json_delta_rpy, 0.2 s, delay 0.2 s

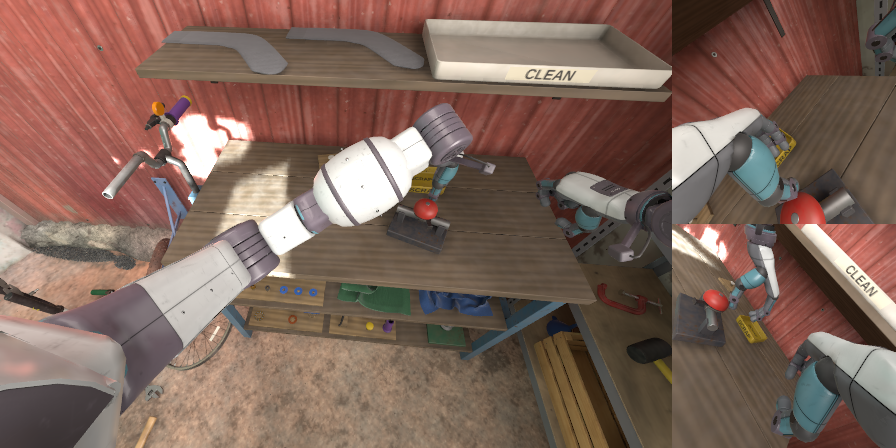R 720 -334 951, 34 -6 -94, 76 60 24, 18, tips 24 32 133, 25 85 135, 9 54 93. L 768 -82 915, -1 1 -100, -97 23 1, 51, tips 25 -28 153, 34 -100 155, 9 -99 155. Base. Camera 187 20 1438, 58 18 -79, 29 -96 0

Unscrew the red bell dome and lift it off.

{"left": {"position": {"x": -17.9, "y": 5.3, "z": 0.1}, "rotation": {"roll": 0.0, "pitch": -0.3, "yaw": -0.4}, "grip": 0.54, "thumb": {"thumb_x": 0.6, "thumb_y": 5.0, "thumb_z": 0.6}}}
